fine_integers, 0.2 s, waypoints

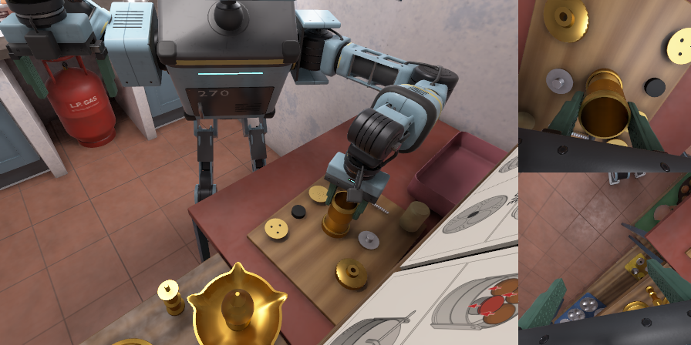R 410 -284 323, 0 0 -100, 0 100 0, 110. L 543 232 97, 1 -1 -100, -66 -75 0, 56. Base. Camera 911 -22 628, -67 11 -74, 11 99 5
40988,-28360,32276,-1,31411,3,11000,54331,23228,9689,29367,-11002,253,5586,0,0,0

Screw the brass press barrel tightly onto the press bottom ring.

41047,-28302,32305,-1,31412,-1,11000,54285,23299,9293,29359,-11133,115,4576,-2,11,3
